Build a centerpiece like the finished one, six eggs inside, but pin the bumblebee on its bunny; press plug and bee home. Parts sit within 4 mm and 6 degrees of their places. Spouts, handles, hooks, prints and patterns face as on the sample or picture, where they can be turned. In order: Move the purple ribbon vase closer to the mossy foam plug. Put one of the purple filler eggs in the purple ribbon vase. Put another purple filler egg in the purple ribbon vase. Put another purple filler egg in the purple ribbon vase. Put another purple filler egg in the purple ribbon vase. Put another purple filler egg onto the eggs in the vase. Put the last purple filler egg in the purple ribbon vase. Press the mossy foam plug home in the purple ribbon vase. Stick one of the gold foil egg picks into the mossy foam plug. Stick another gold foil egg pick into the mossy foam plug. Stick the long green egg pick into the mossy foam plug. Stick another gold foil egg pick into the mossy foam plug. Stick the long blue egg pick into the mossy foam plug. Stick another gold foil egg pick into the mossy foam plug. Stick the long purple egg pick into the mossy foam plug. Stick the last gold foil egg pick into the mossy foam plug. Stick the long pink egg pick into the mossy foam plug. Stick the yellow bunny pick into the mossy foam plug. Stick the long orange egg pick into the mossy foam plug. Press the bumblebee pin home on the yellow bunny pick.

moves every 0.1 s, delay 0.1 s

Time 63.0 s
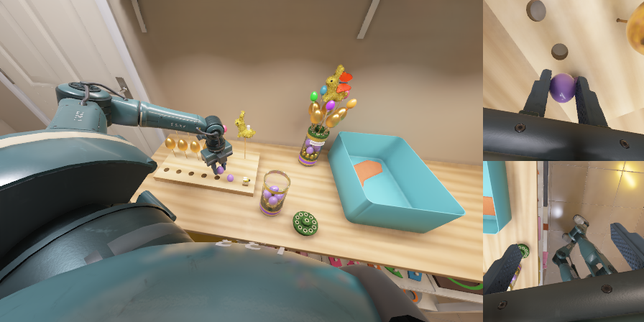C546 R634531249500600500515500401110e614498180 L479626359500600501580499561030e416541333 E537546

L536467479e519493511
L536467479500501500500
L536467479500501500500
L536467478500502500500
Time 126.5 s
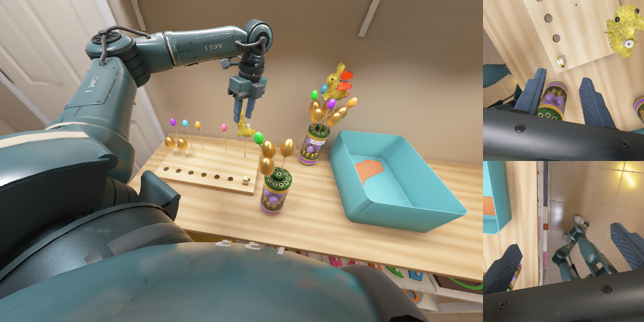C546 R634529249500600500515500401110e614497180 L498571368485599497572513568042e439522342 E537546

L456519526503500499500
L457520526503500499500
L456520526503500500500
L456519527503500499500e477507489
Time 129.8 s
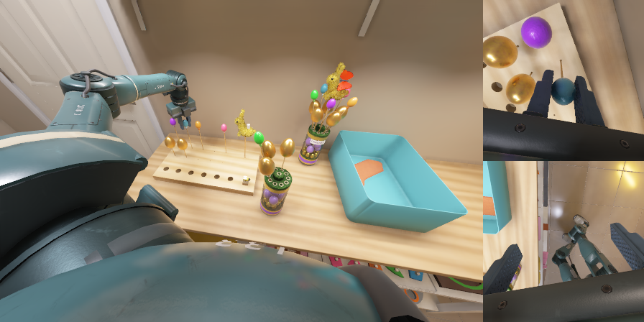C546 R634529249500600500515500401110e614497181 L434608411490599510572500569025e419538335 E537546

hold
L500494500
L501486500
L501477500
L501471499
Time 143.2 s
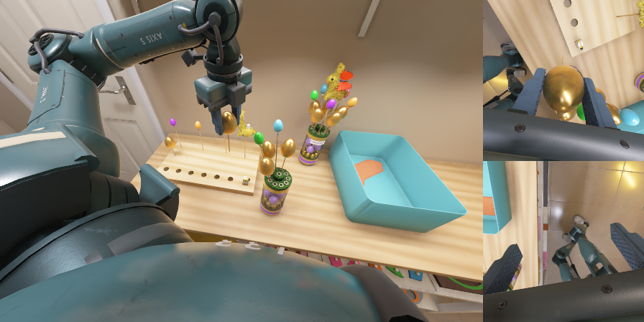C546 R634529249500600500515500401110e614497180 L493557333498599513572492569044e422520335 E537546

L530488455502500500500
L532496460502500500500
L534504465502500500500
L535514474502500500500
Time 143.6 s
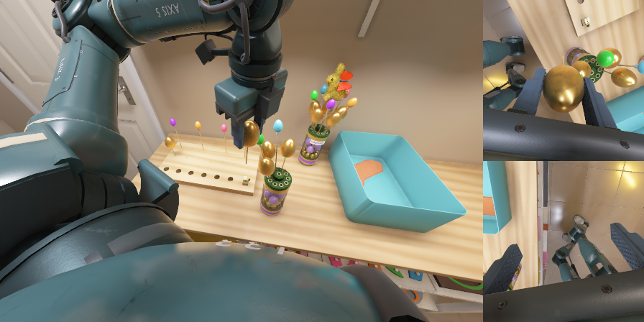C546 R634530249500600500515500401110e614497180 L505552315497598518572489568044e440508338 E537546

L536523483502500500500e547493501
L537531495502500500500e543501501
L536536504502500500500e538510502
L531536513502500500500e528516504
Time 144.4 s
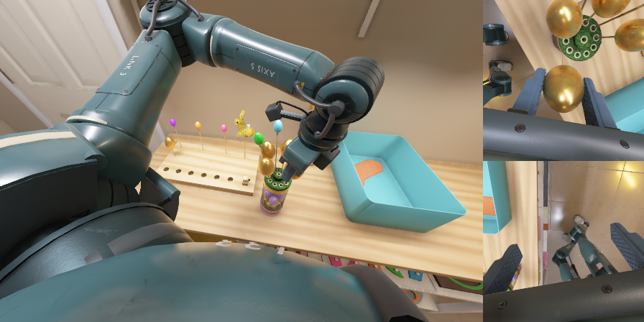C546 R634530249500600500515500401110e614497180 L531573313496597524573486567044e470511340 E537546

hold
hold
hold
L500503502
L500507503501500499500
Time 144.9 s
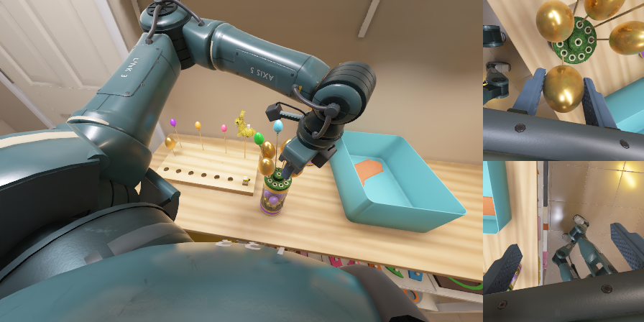C546 R634530249500600500515500401110e614497180 L531575315497597524573486567044e469512341 E537546

L500509503
L500510503
L500513503
L499515504
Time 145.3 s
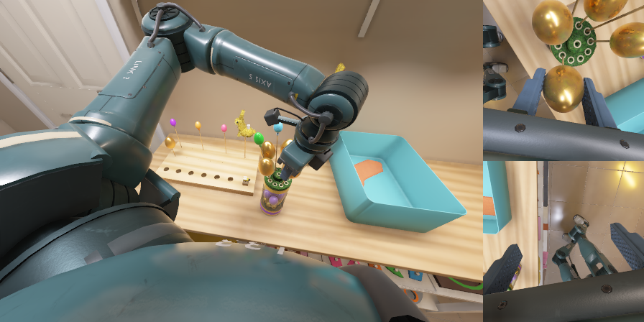C546 R634530249500600500515500401110e614497180 L531578317498597525573484567044e469514341 E537546

L499514504
L500512503
L500507501
hold
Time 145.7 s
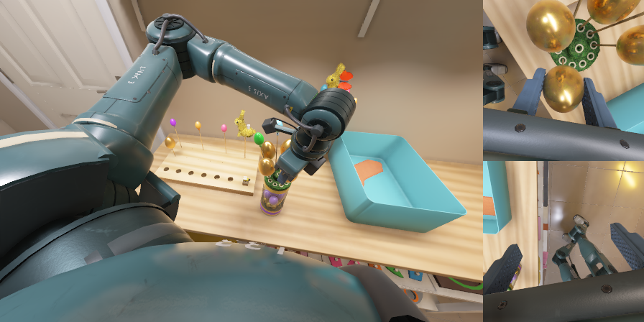C546 R634530249500600500515500401110e614497180 L531584318498597525573485567044e469517342 E537546

hold
hold
L500501501500500500510
L500501501500500500507
hold
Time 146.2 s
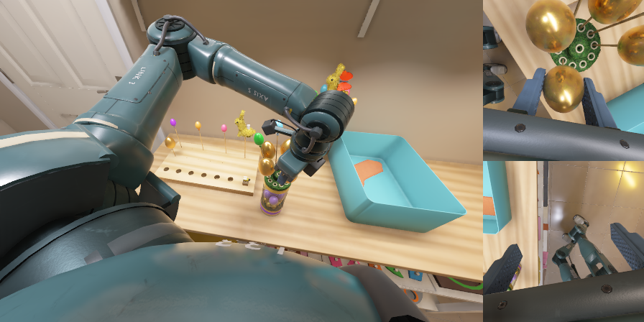C546 R634530249500600500515500401110e614497180 L531584318498597525573484567046e469517342 E537546

hold
L500497499
L500491497
L501483495
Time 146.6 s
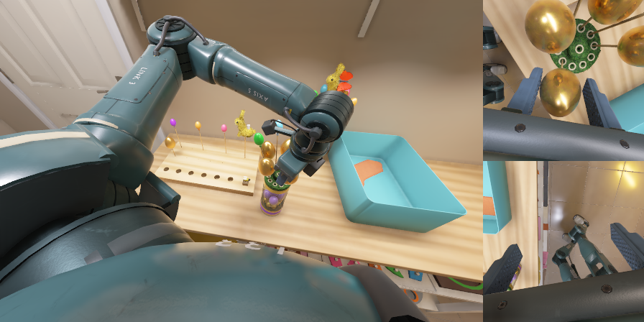C546 R634530249500600500515500401110e614497180 L531584318498597525573484567051e469517342 E537546

L501474493
L500470493499500500491
L498471495
L491475503499499501500
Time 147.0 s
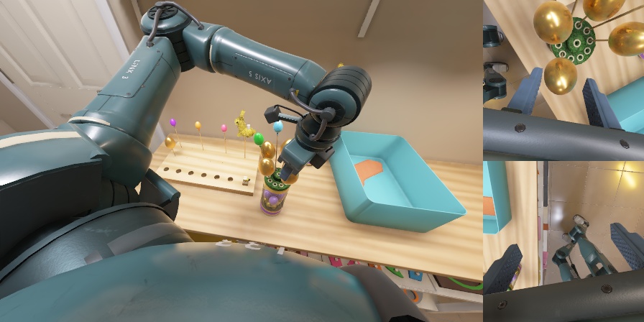C546 R634530249500600500515500401110e614497180 L531574316498597525573484567051e469512341 E537546

L482475513499498501500e474490499
L473477522498498501500e462495500
L466480528498498500500e454500499
L462484533498498500500
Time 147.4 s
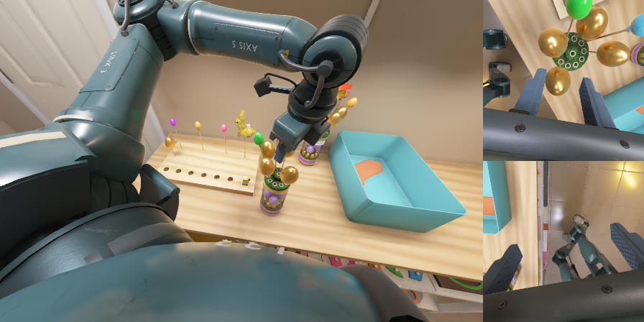C546 R634530249500600500515500401110e614497180 L524563320497597523571486569042e458509340 E537546

L461488535499498501500
L461491536499498501500
L461493536499498501500
L460496536499497501500
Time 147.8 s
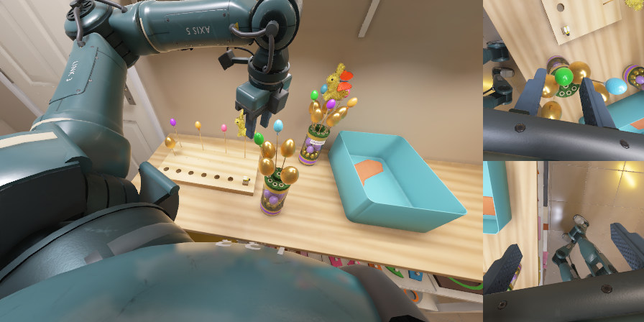C546 R634530249500600500515500401110e614497180 L507557335496598520569488571042e437513339 E537546

L460499536499497501500
L460502536498498501500
L460504536499498501500
L461507535499498501500e475512487
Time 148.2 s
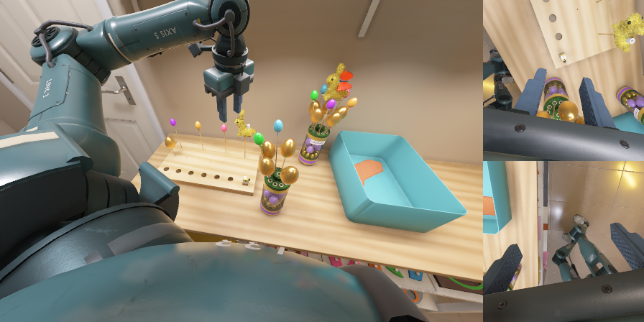C546 R634530249500600500515500401110e614497180 L490557351494598518567491574042e421521334 E537546

L461509535499498501500
L462510535499498501500
L461512535499498501500
L462514535499498501500
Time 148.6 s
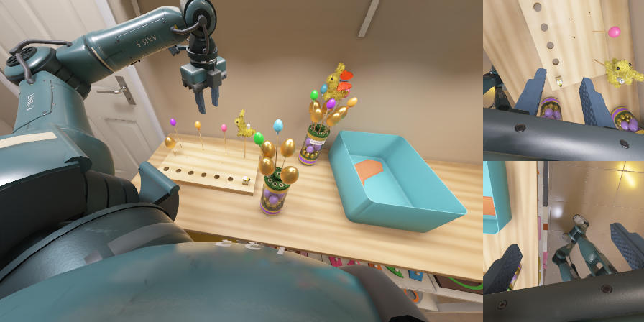C546 R634529249500600500515500401110e614497181 L473560366493599515565493576042e411527329 E537546

L462516534499498501500
L462518534499498501500
L463520533499498501500
L464522533500498501500
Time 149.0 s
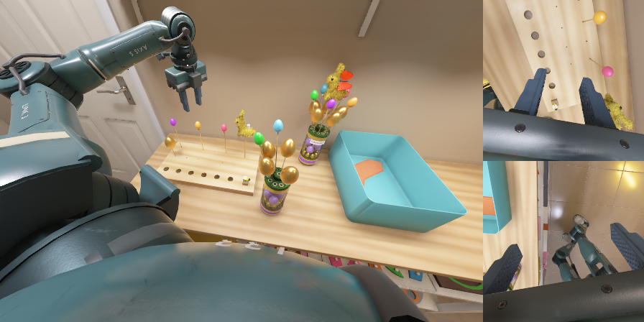C546 R634529249500600500515500401110e614497180 L456567381492599513562495578042e406531326 E537546

L465523532500498501500
L466525532499498501500
L466526532499498500500
L467528531500498500500e509498507
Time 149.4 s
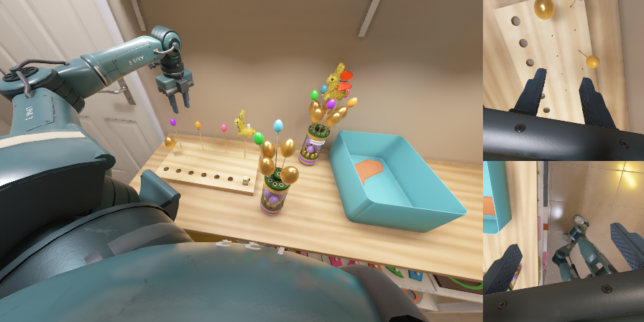C546 R634529249500600500515500401110e614497181 L441577395490599511560498580042e407533326 E537546

L468530529500498501500
L471528527500498501500
L475527524
L482522519500499501500
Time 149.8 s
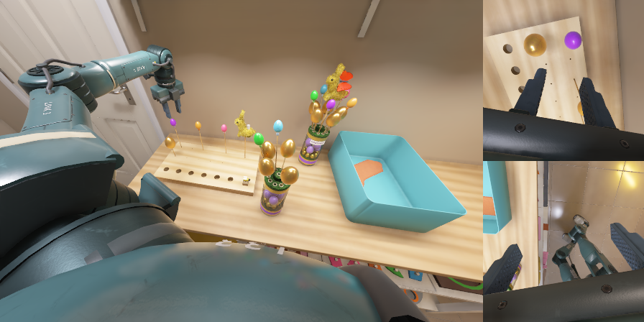C546 R634530249500600500515500401110e614497180 L426590407489599508558499582042e412533330 E537546

L489515512
L495508507
hold
hold
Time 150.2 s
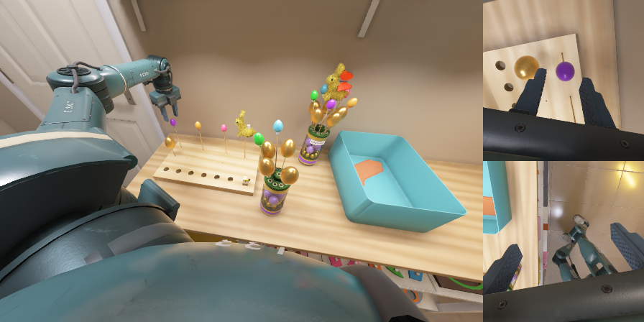C546 R634530249500600500515500401110e614497180 L420597413488599508557500582042e417535334 E537546

L501500500
hold
L500503500
L499508501
L499515502
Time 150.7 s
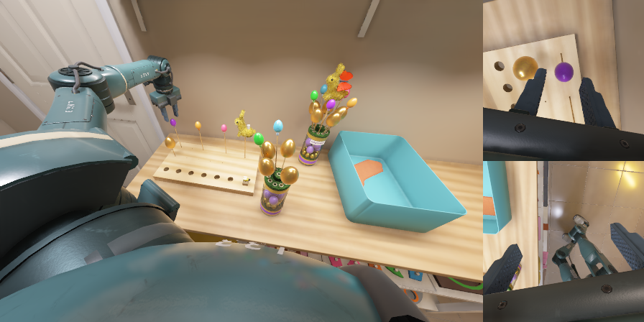C546 R634530249500600500515500401110e614497180 L420598413488599508557500582042e418535334 E537546

L498523502
L498523502
L498518502
L499511501
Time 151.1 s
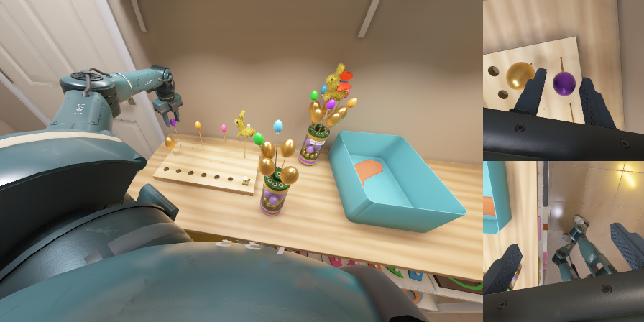C546 R634530249500600500515500401110e614497180 L419606413488599508557500582042e420538336 E537546

hold
hold
L500500500500500500481
hold
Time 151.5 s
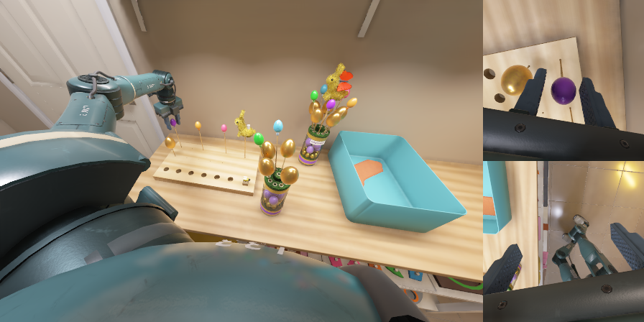C546 R634530249500600500515500401110e614497180 L419609414488599508557500582042e421539336 E537546

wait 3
L500500500500500500497
hold
hold
L500494500
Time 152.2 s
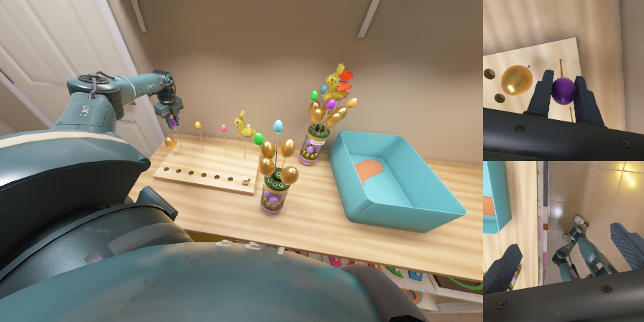C546 R634530249500600500515500401110e614497180 L419609414488599508557500582025e421539336 E537546

L500486500
L500477500
L501471500
L505469497500501499500
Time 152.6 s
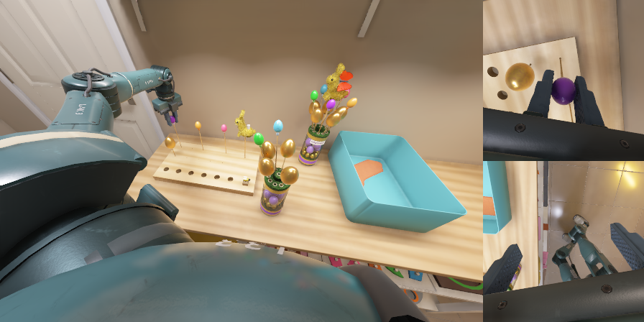C546 R634530249500600500515500401110e614497180 L419603414488599508557500582025e420537336 E537546

L510471493501503499500
L520475485501505499500
L529479477501506499500
L534482469501506499500
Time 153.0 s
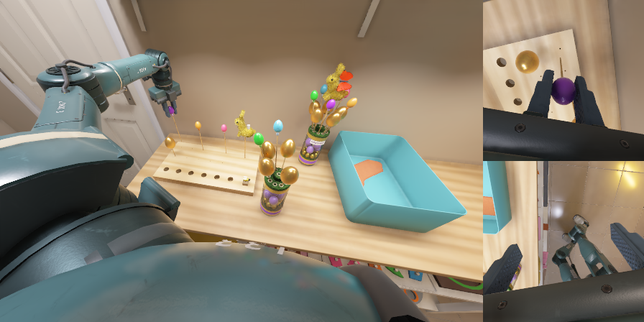C546 R634530249500600500515500401110e614497180 L424591410490599510560498580025e414533332 E537546

L536483464501506499500
L535484461501506499500
L535484460501506499500
L533483459501506499500
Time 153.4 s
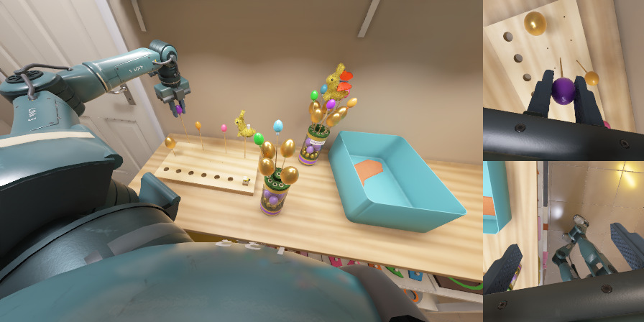C546 R634530249500600500515500401110e614497180 L439583396492599514567496574025e405534325 E537546

L532482458501505499500
L531481458501505499500
L531480458500505499500
L530480458500505499500
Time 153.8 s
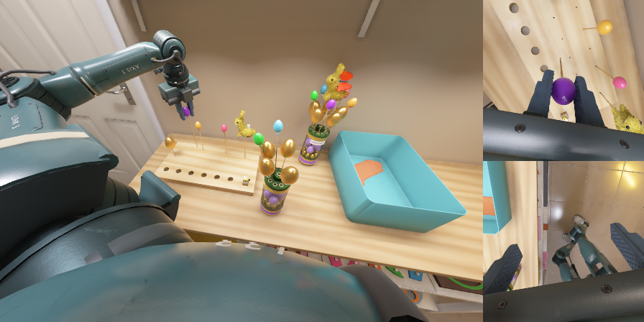C546 R634530249500600500515500401110e614497180 L453575378494598517573493568025e401535320 E537546

L529479457501506499500
L529478457501506499500
L529478457500505499500
L529478456500505499500e511487509
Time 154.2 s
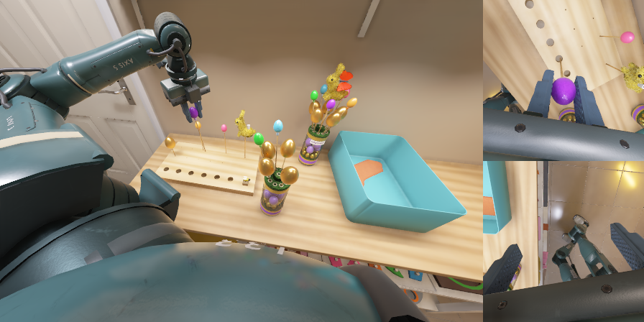C546 R634530249500600500515500401110e614497180 L465565360496598520578490561025e401534321 E537546

L528478457501506499500e513482510
L529478457501506499500
L529478456501506500500
L531479456501506500500
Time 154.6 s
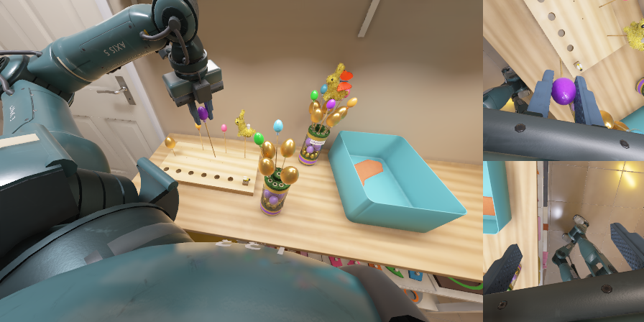C546 R634530249500600500515500401110e614497181 L477556342499597523583488555025e407527325 E537546

L532481457501507500500
L534483456501507500500
L535486457502508500500e543460509
L537493461502508500500
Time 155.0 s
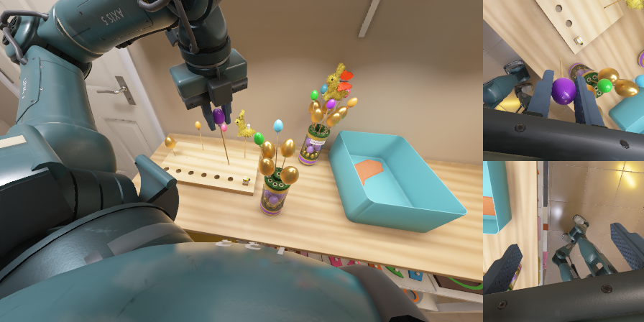C546 R634529249500600500515500401110e614497180 L490548323501596527588486546025e421514332 E537546

L538500466502508500500
L538509475502509500500
L536517484502509500500
L531525493502508500500e536497504
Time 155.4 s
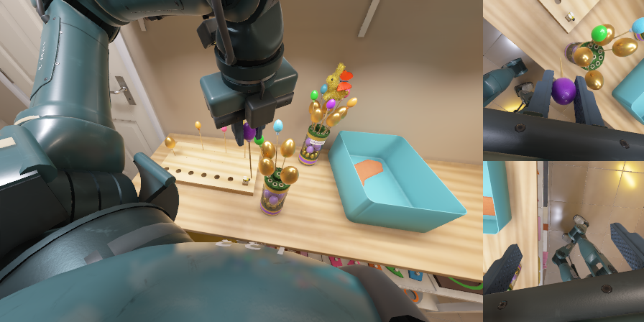C546 R634530249500600500515500401110e614497181 L505547309504595531593485534025e441500335 E537546

L527529500502507500500e528503505
L519523504502506500500
L511514505501504500500
L505506503501502499500
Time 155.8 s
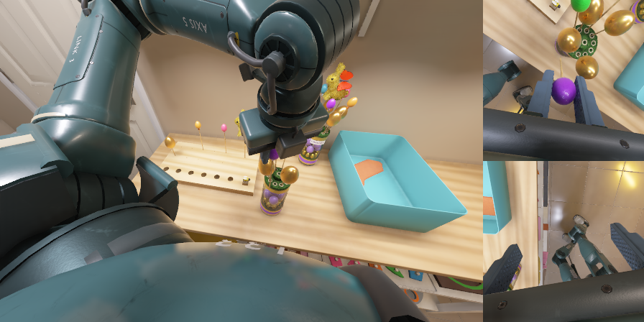C546 R634529249500600500515500401110e614497180 L516557308507594534596485524025e454500337 E537546

hold
hold
L502501505
L505502511
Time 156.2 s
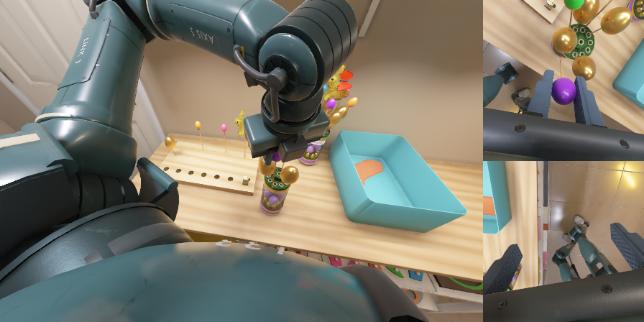C546 R634529249500600500515500401110e614497181 L518559309508593535596484522025e455501337 E537546

L507505514501500499500
L508506514
L506508510
L503510505
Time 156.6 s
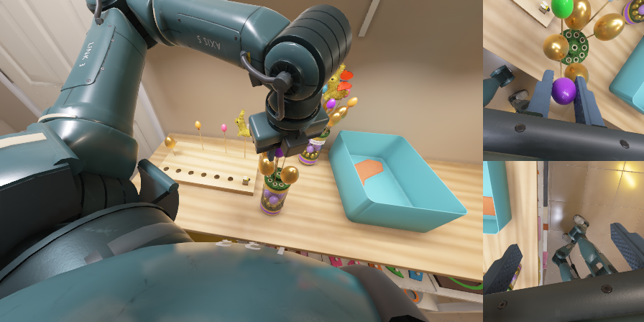C546 R634529249500600500515500401110e614497181 L520561314509593535596483522025e455504338 E537546

L502513503
L502515503
L502515503
L501513503
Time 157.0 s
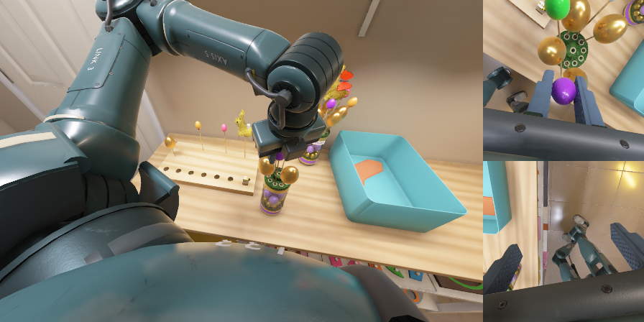C546 R634529249500600500515500401110e614497181 L521566316509593535596483522025e456507340 E537546

hold
L500502500
L500501500
hold
L500501500500500500510
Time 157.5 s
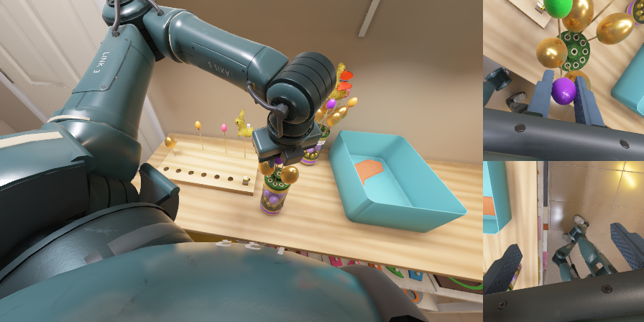C546 R634529249500600500515500401110e614497181 L522569317509593535596482522025e456509341 E537546

hold
hold
hold
L500499500
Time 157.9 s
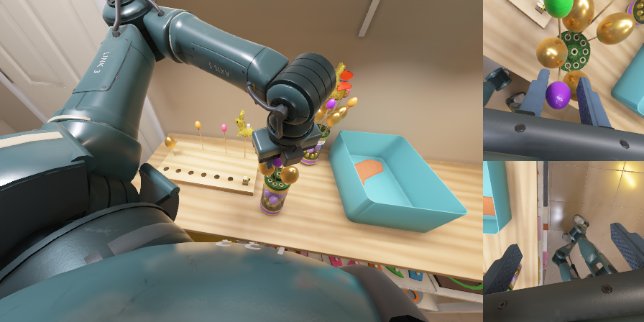C546 R634529249500600500515500401110e614497180 L522570317509593535596483522035e456509340 E537546

L500494498
L499488496e499490496
L498481493
L497475491500500500523
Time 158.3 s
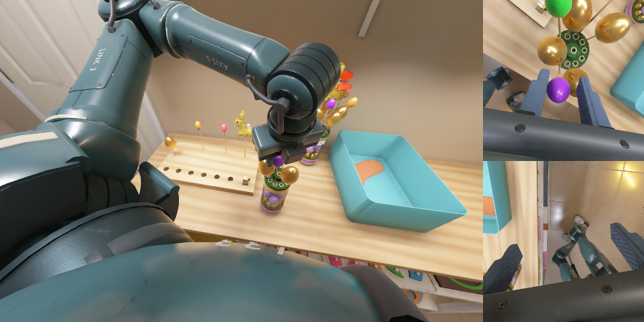C546 R634529249500600500515500401110e614497180 L521566316509593535596482522035e456507340 E537546

L495477494499500500500
L492483500498500501500
L482485510497500501500
L473486518496500501500
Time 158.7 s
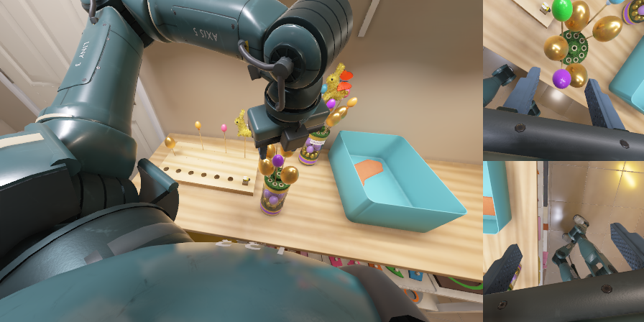C546 R634529249500600500515500401110e614497181 L518557315508594534596484522058e453503338 E537546

L465492526495500501500
L462498532495501501500e444524494
L461506535496501502500e447526490
L462512535496500502500
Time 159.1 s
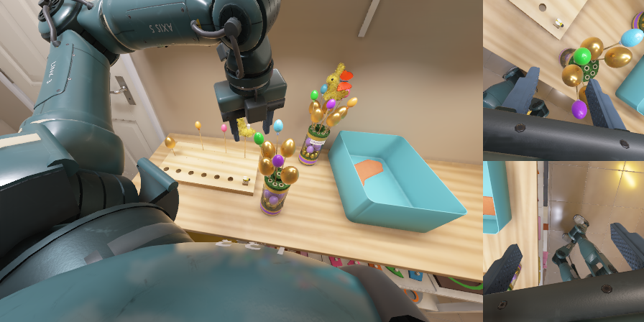C546 R634529249500600500515500401110e614497180 L503555326508596527597486522058e432511337 E537546

L463518534496500502500
L465522534497500502500
L466525533497500501500
L466526532497500501500
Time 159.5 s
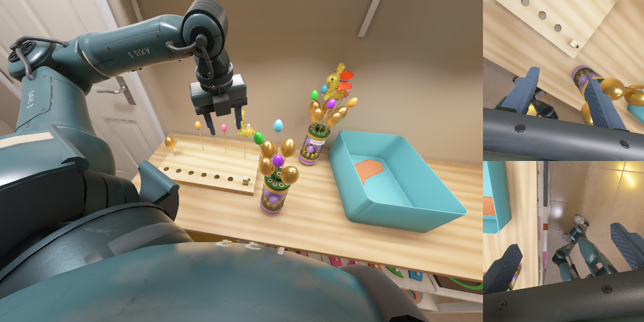C546 R634529249500600500515500401110e614497180 L488563341505598521597490523058e414524330 E537546

L466527531497500501500
L467528531497500501500
L467528531497501502500
L467528530497501502500
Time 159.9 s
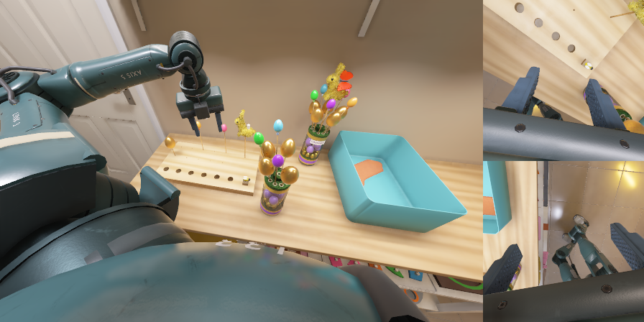C546 R634529249500600500515500401110e614497180 L473575354505599516597492523058e402533322 E537546

L466528530497500501500
L465527529497500501500
L464526529498500501500
L463525529498500501500
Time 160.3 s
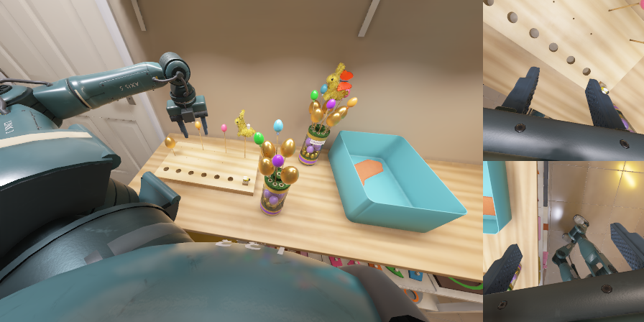C546 R634529249500600500515500401110e614497180 L458587367503599511597495522058e398537317 E537546

L463524528497500501500
L462523527497500501500
L461521527498500501500
L460520527498501501500
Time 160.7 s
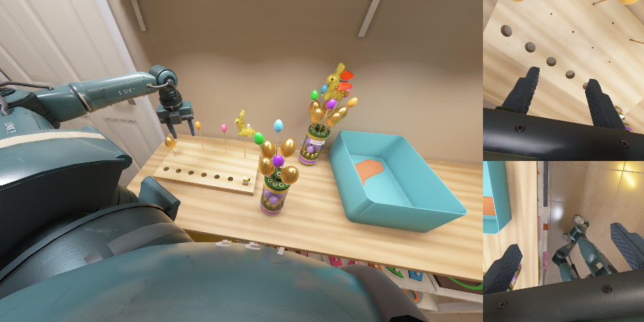C546 R634529249500600500515500401110e614497180 L442597379502600506597497523058e397538316 E537546

L459519527498501501500
L460518526498500501500
L463518523498500501500
L469517519498500501500e513498515
